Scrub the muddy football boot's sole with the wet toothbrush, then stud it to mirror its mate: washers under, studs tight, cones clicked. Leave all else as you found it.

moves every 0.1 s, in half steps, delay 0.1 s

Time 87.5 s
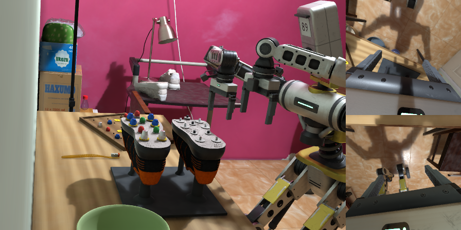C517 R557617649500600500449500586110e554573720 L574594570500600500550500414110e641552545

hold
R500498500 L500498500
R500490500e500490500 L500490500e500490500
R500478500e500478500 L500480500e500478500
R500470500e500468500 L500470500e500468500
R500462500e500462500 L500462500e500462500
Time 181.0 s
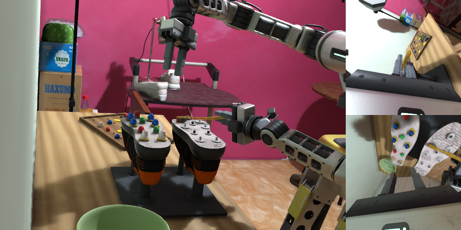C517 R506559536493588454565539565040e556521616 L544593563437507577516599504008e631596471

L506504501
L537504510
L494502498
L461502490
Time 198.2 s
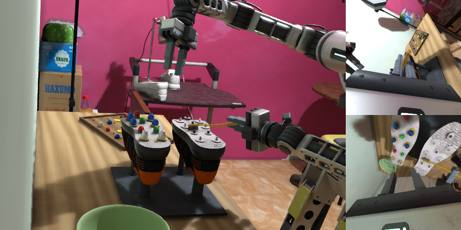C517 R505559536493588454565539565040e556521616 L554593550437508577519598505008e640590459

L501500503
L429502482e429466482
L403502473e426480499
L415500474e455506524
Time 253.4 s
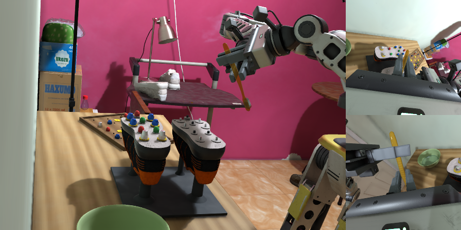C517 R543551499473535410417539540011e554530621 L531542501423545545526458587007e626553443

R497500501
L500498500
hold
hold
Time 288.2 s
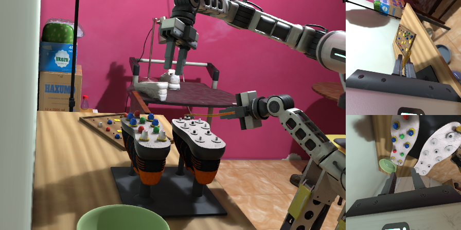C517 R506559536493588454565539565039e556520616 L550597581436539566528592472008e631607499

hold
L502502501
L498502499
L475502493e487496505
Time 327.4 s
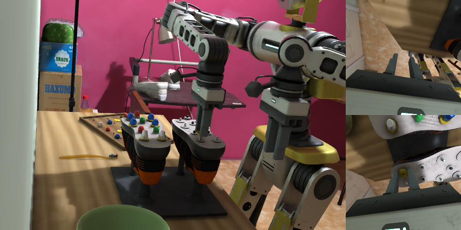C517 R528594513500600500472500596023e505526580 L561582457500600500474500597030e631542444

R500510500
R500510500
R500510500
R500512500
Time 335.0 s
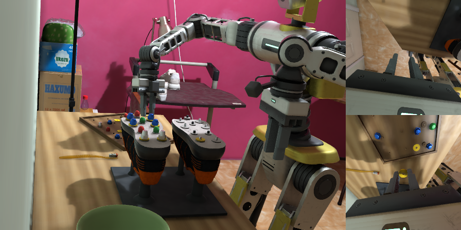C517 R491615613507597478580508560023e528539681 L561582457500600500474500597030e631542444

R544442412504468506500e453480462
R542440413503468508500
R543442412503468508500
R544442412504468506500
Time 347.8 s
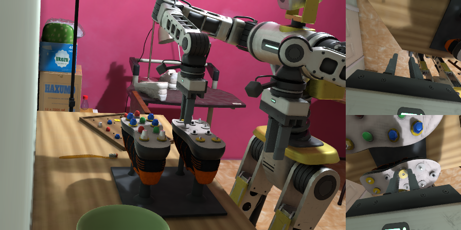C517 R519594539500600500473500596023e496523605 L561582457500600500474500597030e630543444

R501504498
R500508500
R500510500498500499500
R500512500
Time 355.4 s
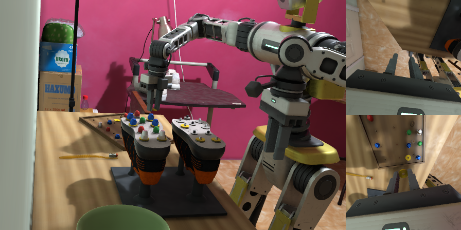C517 R495611619500600500572500569023e530539682 L561582457500600500474500597030e630543444

R546450404499460497500
R546450404499462497500
R548452405498462499500
R548450405500462500500
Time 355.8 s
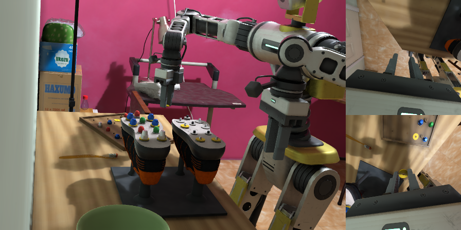C517 R506600598500600500548500588023e516535671 L561582457500600500474500597030e630543444

R548450405500462500500e435464404
R548452405498462499500e445458396
R548454405498462499500
R549458401499460497500
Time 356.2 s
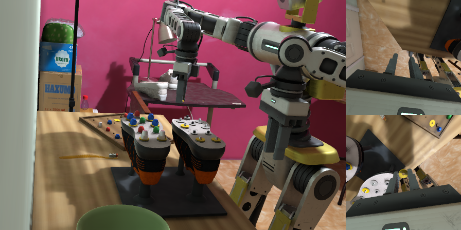C517 R516589577500600500521500598023e502528651 L561582457500600500474500597030e630543444

R550470400499460497500
R549484397500462500500
R549496401499464502500
R545508411498466499500e504498391
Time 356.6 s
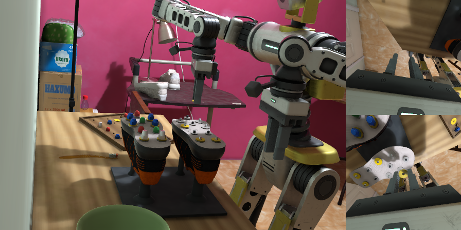C517 R528584555500600501491499600023e496523623 L561582457500600500474500597030e630543444

R534524432498474499500
R517542461498482499500
R505546485498490499500
R501536498
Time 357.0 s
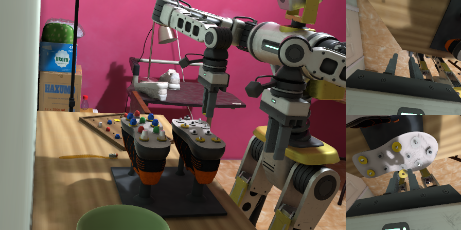C517 R534590543501600501473500596023e496524604 L561582457500600500474500597030e630543444

R500520500
R500508500
hold
hold
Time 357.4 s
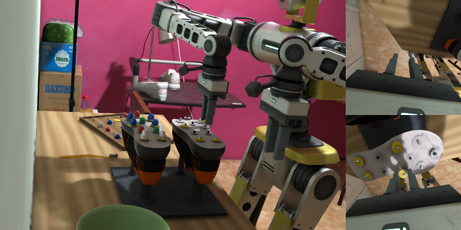C517 R534594543501600500473500596023e496528603 L561582457500600500474500597030e630543444

R499502502499500502504
R497504501
R497506501
R500508500
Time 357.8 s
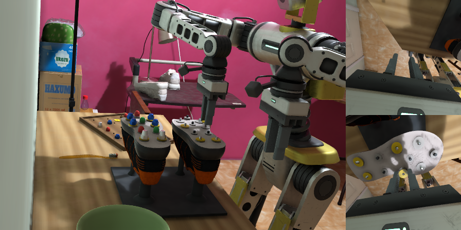C517 R534595543500600500473500596023e496528603 L561582457500600500474500597030e630543444

R500510500
R500512500
R500512500
R500510500
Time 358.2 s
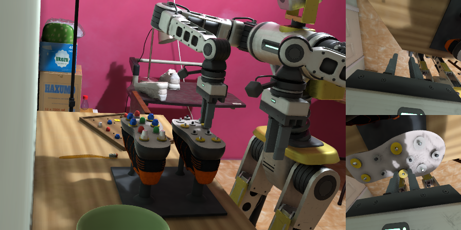C517 R534597543500600500473500596023e496529603 L561582457500600500474500597030e630543444

R500508500
R500500500
hold
hold
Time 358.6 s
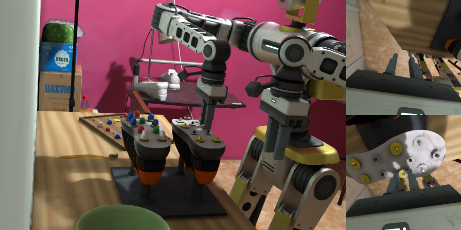C517 R534597543500600500473500596023e496529603 L561582457500600500474500597030e630543444

hold
hold
hold
R500500500500500500510
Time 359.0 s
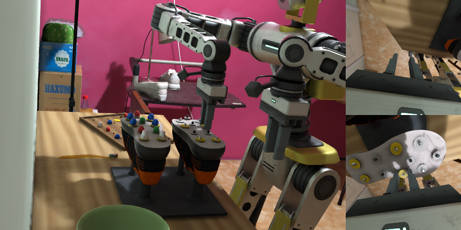C517 R534597543500600500473500596023e496529603 L561582457500600500474500597030e630543444

R500500500500500500509
hold
hold
R500496500
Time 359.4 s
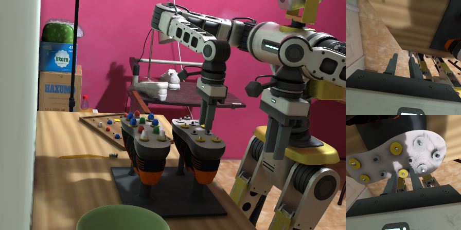C517 R534597543500600500473500596033e496529603 L561582457500600500474500597030e630543444

R500474500
R498448506500504500500
R480442535500522500500
R459450569500542500500
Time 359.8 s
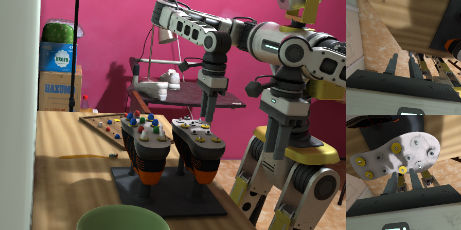C517 R533590544500600500476500597032e496526604 L561582457500600500474500597030e630543444

R447470592500550500500
R442492604502552501500
R441508605502554501500e520508631
R441518605500554500500e533514634
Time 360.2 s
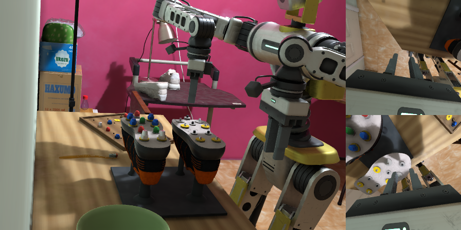C517 R521585565500600500514500599032e496524629 L561582457500600500474500597030e630543444

R442528604501552498500
R442536604503552499500
R441540601502552501500
R444542600502552501500
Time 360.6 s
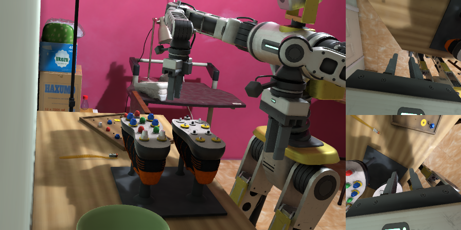C517 R508591587500600500552500585032e505529657 L561582457500600500474500597030e630543444

R443542602502554501500
R441542601502554501500
R442540599502552501500
R444540600502552501500
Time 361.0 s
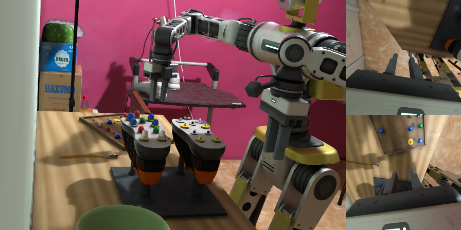C517 R495600609500600500582500558032e520536675 L561582457500600500474500597030e630543444

R444540600502552501500
R442542599500552500500
R444540600500552500500
R444540600502552501500
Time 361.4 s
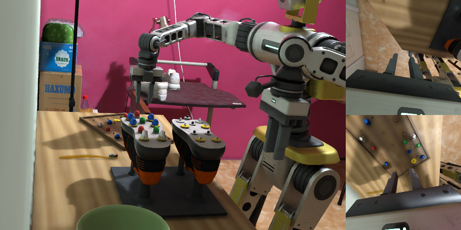C517 R483610631501600500598499521032e530538682 L561582457500600500474500597030e630543444

R442540599501552503500
R442540599501554503500
R444540600500554500500
R443540597500552500500
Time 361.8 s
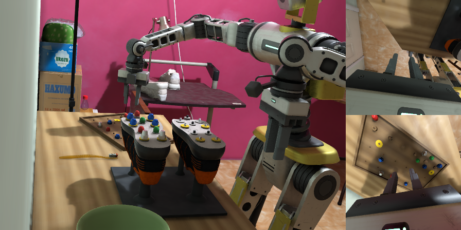C517 R470619654501600500598499480032e532539683 L561582457500600500474500597030e630543444

R447540588502548501500e466502479
R453540578502542501500e459504474
R466544553501532503500e464510473
R480548526501522503500
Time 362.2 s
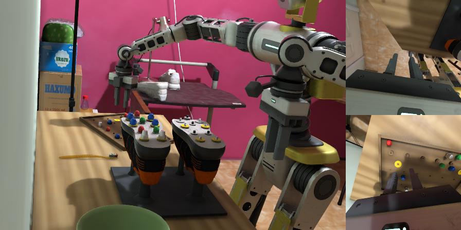C517 R460628673501600500585499448032e525540678 L561582457500600500474500597030e630542444

R492542509
R497530501500502500500
R501516498
hold
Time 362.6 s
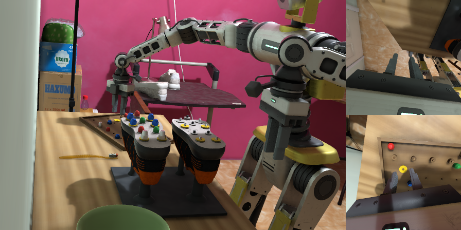C517 R458636675501600500581499442032e520544674 L561582457500600500474500597030e630543444

hold
hold
hold
R498516499
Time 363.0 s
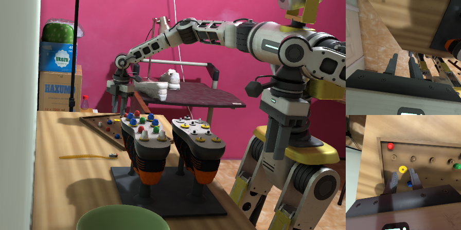C517 R458636675501600500581500442032e520544674 L561582457500600500474500597030e630543444

R496532498499500502500
R497536497
R498528499
R500516500
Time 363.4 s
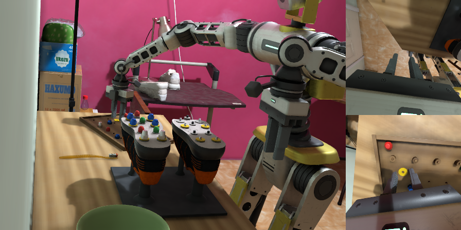C517 R458642674500600500581500442032e518546672 L561582457500600500474500597030e630543444

hold
hold
R499500502500500500497
hold
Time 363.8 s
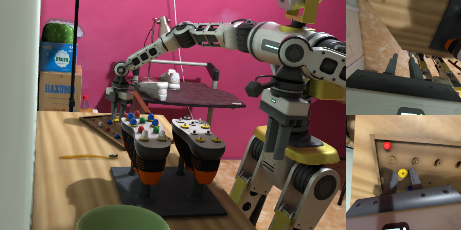C517 R458643674500600500582500442031e517547671 L561582457500600500474500597030e630543444

R500500500500500500497
hold
R500500500500500500497
hold
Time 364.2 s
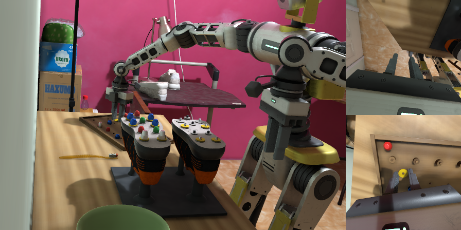C517 R458643674500600500581500442023e517547671 L561582457500600500474500597030e630543444

R500500500500500500497
hold
R500496500
R501470498500500500496
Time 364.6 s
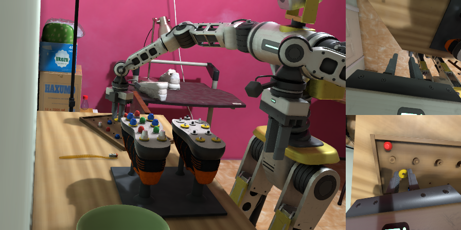C517 R458643674500600500581500442022e517547671 L561582457500600500474500597030e630543444

R503442493500496500508
R517426466500476500500
R530424437500454500500
R539432415500444500500
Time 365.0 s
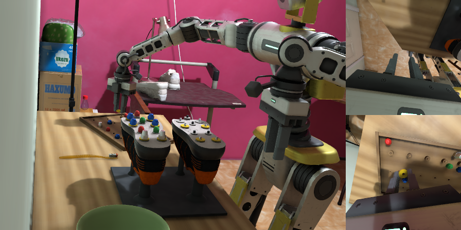C517 R460631669499600500588501453022e522542676 L561582457500600500474500597030e630543444

R545444402501442498500
R547450396501440498500
R550452395499440497500
R550452395499442497500
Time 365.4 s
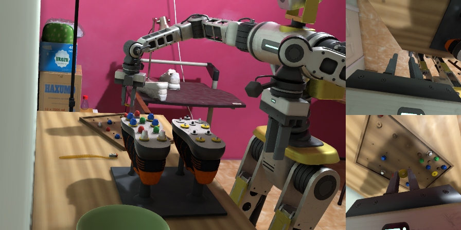C517 R470618648499600500600501496022e529539682 L561582457500600500474500597030e630543444

R548452394500442500500
R548450394500442500500
R550450395499442497500e466484477 Le501500498
R549452397499442497500
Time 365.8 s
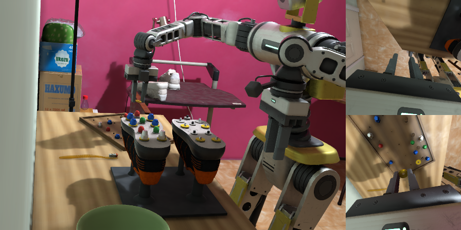C517 R481607625499600500592501539022e527538680 L561582457500600500474500597030e630543444

R547452396501442498500
R550452395501442498500
R547450396498442499500
R546450398498442499500e443466430
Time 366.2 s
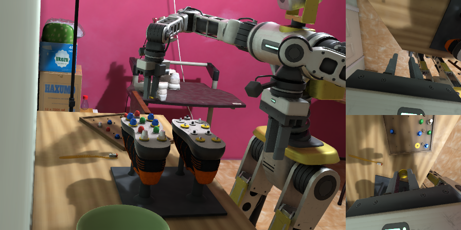C517 R491596602499600500566500575022e517534672 L561582457500600500474500597030e630543444

R547452396501442498500
R548458394500442500500
R549464393498444499500
R551476391498444499500
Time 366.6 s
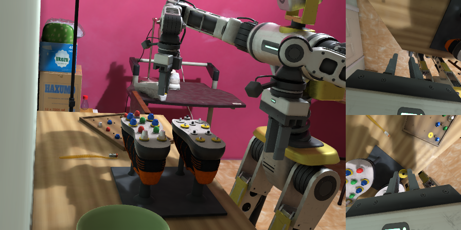C517 R501587582499600501533500595022e504526654 L561582457500600500474500597030e630543444

R551490391498444499500
R546502398498448499500e476488385
R541512411500454500500
R527532442500466500500
